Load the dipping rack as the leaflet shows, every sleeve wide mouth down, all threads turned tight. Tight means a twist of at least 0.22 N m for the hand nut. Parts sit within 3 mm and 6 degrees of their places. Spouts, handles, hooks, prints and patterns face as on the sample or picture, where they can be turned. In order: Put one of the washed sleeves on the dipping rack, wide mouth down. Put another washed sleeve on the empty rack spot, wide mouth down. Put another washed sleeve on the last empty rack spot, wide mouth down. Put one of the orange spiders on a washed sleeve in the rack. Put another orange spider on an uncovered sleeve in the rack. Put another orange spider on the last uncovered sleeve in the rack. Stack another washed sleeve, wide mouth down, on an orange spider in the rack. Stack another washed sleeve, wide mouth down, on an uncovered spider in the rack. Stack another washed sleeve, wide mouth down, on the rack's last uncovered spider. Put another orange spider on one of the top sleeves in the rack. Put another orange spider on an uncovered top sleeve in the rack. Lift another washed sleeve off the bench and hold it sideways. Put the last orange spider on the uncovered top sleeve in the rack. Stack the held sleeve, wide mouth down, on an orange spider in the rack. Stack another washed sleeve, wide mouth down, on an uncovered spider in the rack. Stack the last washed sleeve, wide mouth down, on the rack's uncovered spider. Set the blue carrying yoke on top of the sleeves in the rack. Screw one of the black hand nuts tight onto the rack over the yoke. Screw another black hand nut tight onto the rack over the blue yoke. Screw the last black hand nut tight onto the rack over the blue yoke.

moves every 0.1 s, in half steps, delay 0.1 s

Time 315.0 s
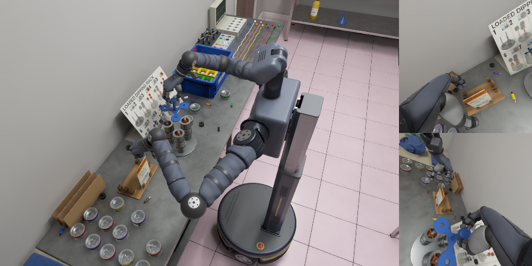C547 R460740527499600499410499457020t516528624i524562625m506564625r490542556l478541551e524734592 L429763460503599510595500469076t516499625i524409625m507408626r490460566l479461559e487735377

hold
hold
R502520499500496500500
R502546499500492500500t501530488m500484492
R502560499499490498500
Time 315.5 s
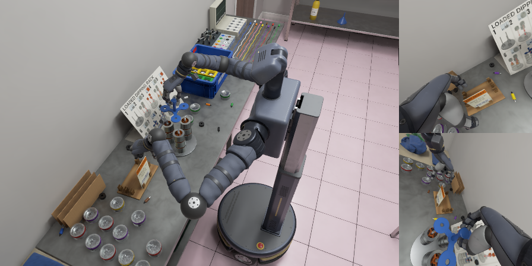C547 R460745527499600499411499455020t516528624i524562625m506564625r490542556l478541551e525737593 L429763459503599510595500469076t516499625i524409625m507408626r490460566l479461559e487735377

R500558500497490499500
R502550499
R502538499500498500500
R502526499
R502520499
